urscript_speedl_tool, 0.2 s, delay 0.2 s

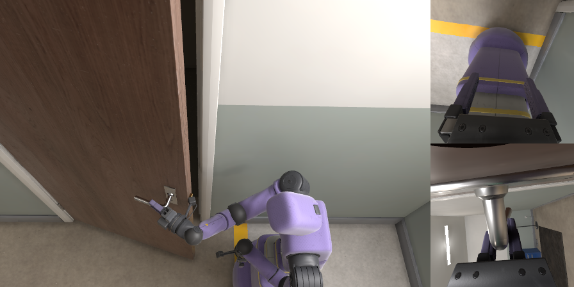R -173 1202 436, -80 0 60, 0 100 0, 15. L 166 1621 352, 0 100 0, 0 0 100, 68. Camera 2222, 3 87 49, 100 -3 0

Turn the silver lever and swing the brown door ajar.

speedl(in_tool([-0.026, -0.004, -0.003, 0.09, 0.03, 0.03]), a=5) # right
rq_move(255) # right
speedl(in_tool([0.001, 0.001, 0.001, 0.00, 0.00, 0.00]), a=5) # left
rq_move(0) # left
